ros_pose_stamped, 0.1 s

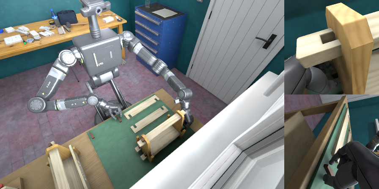R 384 -107 24, 62 -3 -79, 5 100 0, 14, tips 15 26 125, 15 68 126, 6 43 74, -10 40 66, -22 39 59. L 717 178 64, 1 -46 -89, -100 0 -1, 10, tips 15 -29 125, 15 -64 126, 6 -44 73, -10 -41 64, -21 -39 59. Base. Camera 908 -284 880, -52 39 -75, 59 81 1
right_pose: {position: {x: 0.3843, y: -0.1070, z: 0.0237}, orientation: {x: 0.025, y: 0.944, z: -0.008, w: 0.328}}
right_gripper: {position: 0.0143}
right_thumb: {thumb_x: 0.0152, thumb_y: 0.0264, thumb_z: 0.1246}
right_index: {index_x: 0.0151, index_y: 0.0679, index_z: 0.1258}
right_middle: {middle_x: 0.0063, middle_y: 0.0434, middle_z: 0.0738}
right_ring: {ring_x: -0.0097, ring_y: 0.0402, ring_z: 0.0662}
right_little: {little_x: -0.0216, little_y: 0.0392, little_z: 0.0591}
left_pose: {position: {x: 0.7175, y: 0.1781, z: 0.0640}, orientation: {x: 0.687, y: -0.688, z: 0.171, w: 0.162}}
left_gripper: {position: 0.0095}
left_thumb: {thumb_x: 0.0152, thumb_y: -0.0293, thumb_z: 0.1247}
left_index: {index_x: 0.0155, index_y: -0.0641, index_z: 0.1257}
left_middle: {middle_x: 0.0062, middle_y: -0.0436, middle_z: 0.0729}
left_ring: {ring_x: -0.0100, ring_y: -0.0408, ring_z: 0.0637}
left_little: {little_x: -0.0215, little_y: -0.0394, little_z: 0.0590}
base: {forward: 0.0000, left: 0.0000, turn_left: 0.000}

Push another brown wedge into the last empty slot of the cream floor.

right_pose: {position: {x: 0.3843, y: -0.1071, z: 0.0237}, orientation: {x: 0.025, y: 0.944, z: -0.008, w: 0.328}}
right_gripper: {position: 0.0148}
right_thumb: {thumb_x: 0.0153, thumb_y: 0.0263, thumb_z: 0.1246}
right_index: {index_x: 0.0150, index_y: 0.0676, index_z: 0.1258}
right_middle: {middle_x: 0.0062, middle_y: 0.0434, middle_z: 0.0738}
right_ring: {ring_x: -0.0097, ring_y: 0.0406, ring_z: 0.0656}
right_little: {little_x: -0.0214, little_y: 0.0392, little_z: 0.0591}
left_pose: {position: {x: 0.7181, y: 0.1785, z: 0.0679}, orientation: {x: 0.683, y: -0.680, z: 0.193, w: 0.184}}
left_gripper: {position: 0.0101}
left_thumb: {thumb_x: 0.0154, thumb_y: -0.0291, thumb_z: 0.1247}
left_index: {index_x: 0.0146, index_y: -0.0646, index_z: 0.1256}
left_middle: {middle_x: 0.0062, middle_y: -0.0436, middle_z: 0.0744}
left_ring: {ring_x: -0.0100, ring_y: -0.0408, ring_z: 0.0654}
left_little: {little_x: -0.0211, little_y: -0.0395, little_z: 0.0594}
base: {forward: 0.0001, left: 0.0000, turn_left: 0.000}
